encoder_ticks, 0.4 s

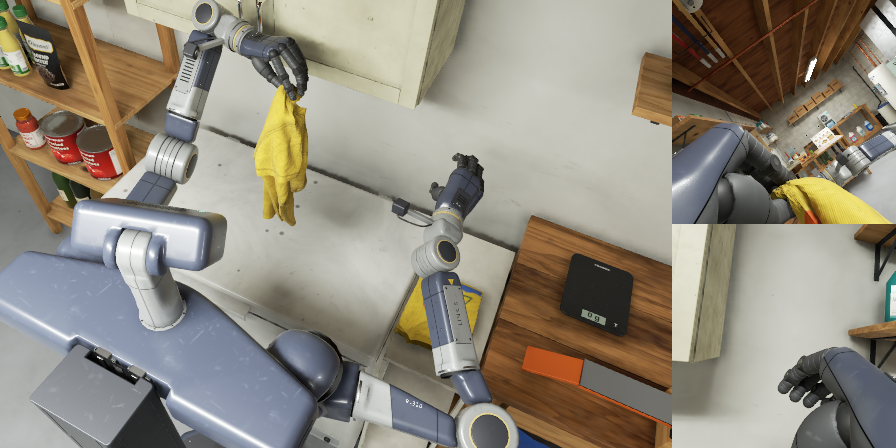R joints 76 92 -73 108 30 -31 93, 598 -277 435, 78 38 -49, 61 -35 71, 56, tips 15 11 125, 21 83 125, 4 82 125, -13 84 122, -27 86 109. L joints 10 101 -12 35 113 -103 -45, 506 40 581, -17 -73 -67, 15 65 -75, 0, tips 14 -39 124, 23 -51 126, 3 -53 127, -12 -48 122, -28 -49 109. Torso joints 598. Base. Camera -224 -374 1211, 59 24 -77, 44 -90 5
2912,3093,1220,3282,2394,1694,3102,56,15,11,125,21,83,125,4,82,125,-13,84,122,-27,86,109,2162,3202,1913,2446,3336,876,1541,0,14,-39,124,23,-51,126,3,-53,127,-12,-48,122,-28,-49,109,598,0,0,2048

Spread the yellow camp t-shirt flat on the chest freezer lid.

2935,3187,1193,3242,2684,1782,3058,57,15,11,124,21,83,125,4,83,125,-13,84,122,-27,86,109,2163,3202,1913,2447,3336,876,1541,0,19,-71,109,18,-32,117,5,-42,121,-12,-48,122,-27,-49,109,599,0,0,2048
